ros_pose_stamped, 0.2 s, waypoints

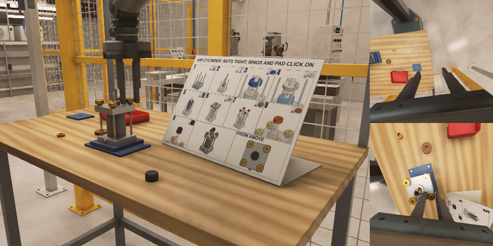R 515 -260 985, 0 0 -100, 91 -41 0, 30. L 560 382 1296, -1 0 -100, -1 100 0, 70. Base. Camera -100 -953 1140, 76 60 -24, 62 -79 -1
right_pose: {position: {x: 0.5154, y: -0.2604, z: 0.9852}, orientation: {x: 0.840, y: 0.543, z: -0.002, w: 0.002}}
right_gripper: {position: 0.0298}
left_pose: {position: {x: 0.5603, y: 0.3825, z: 1.2959}, orientation: {x: 0.004, y: -1.000, z: 0.002, w: 0.003}}
left_gripper: {position: 0.0702}
base: {forward: 0.0000, left: 0.0000, turn_left: 0.000}

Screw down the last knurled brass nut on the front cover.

right_pose: {position: {x: 0.5150, y: -0.2602, z: 0.9846}, orientation: {x: 0.621, y: 0.784, z: -0.002, w: 0.002}}
left_pose: {position: {x: 0.5602, y: 0.3819, z: 1.2962}, orientation: {x: 0.004, y: -1.000, z: 0.002, w: 0.003}}
base: {forward: 0.0001, left: 0.0001, turn_left: 0.000}
